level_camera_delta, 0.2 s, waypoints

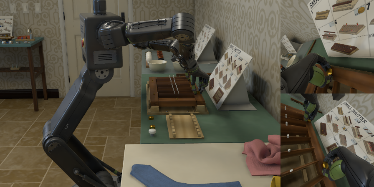R 282 521 1682, 1 100 1, 76 -1 65, 17, tips 14 31 124, 24 64 125, 6 62 125, -10 40 61, -21 40 55. L 282 519 1941, 1 100 1, -76 1 -65, 17, tips 15 -30 124, 24 -64 126, 7 -61 125, -10 -40 62, -21 -40 56. Base. Camera 588, -1 30 95, 100 2 0

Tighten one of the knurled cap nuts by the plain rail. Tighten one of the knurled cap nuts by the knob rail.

R502500501500551500485t502514496i499493498m500494497r500500498l500501498 L502500500499551500485t502486496i499507498m499505498r500500497l500500499 B500500500
